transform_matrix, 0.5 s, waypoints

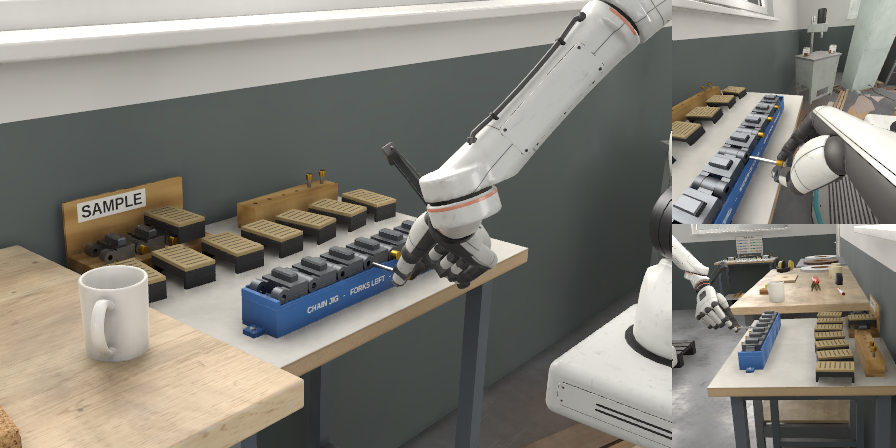R 422 189 62, 61 -2 -79, -3 -100 0, 0, tips 22 51 176, 23 81 178, 9 64 89, -15 60 79, -31 60 72. Base. Camera -285 1168 538, 63 -71 -32, -75 -66 2
matrix: 0.793 -0.027 0.609 0.422 -0.022 -1.000 -0.015 0.189 0.609 -0.001 -0.793 0.062; gripper: 0.000; thumb: 0.022 0.051 0.176; index: 0.023 0.081 0.178; middle: 0.009 0.064 0.089; ring: -0.015 0.060 0.079; little: -0.031 0.060 0.072
base: 0.000 0.000 0.000

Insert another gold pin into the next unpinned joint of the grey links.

matrix: 0.796 -0.026 0.605 0.431 -0.015 -1.000 -0.022 0.190 0.605 0.008 -0.796 0.062; thumb: 0.022 0.059 0.174; index: 0.025 0.071 0.175; ring: -0.015 0.061 0.079
base: 0.000 0.000 -0.001
